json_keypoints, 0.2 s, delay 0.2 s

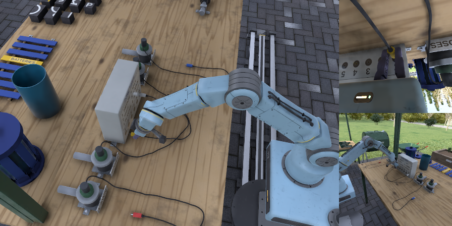R 738 32 52, 40 1 -92, -2 100 0, 14. Camera 502 574 1018, 11 -57 -81, -98 -22 2
{"arm": {"points": [690.4, 31.4, 161.8, 738.7, 15.3, 51.8, 737.9, 49.6, 51.8]}}

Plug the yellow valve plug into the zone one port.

{"arm": {"points": [703.9, 31.7, 163.3, 752.1, 22.4, 53.4, 751.8, 42.4, 53.4]}}
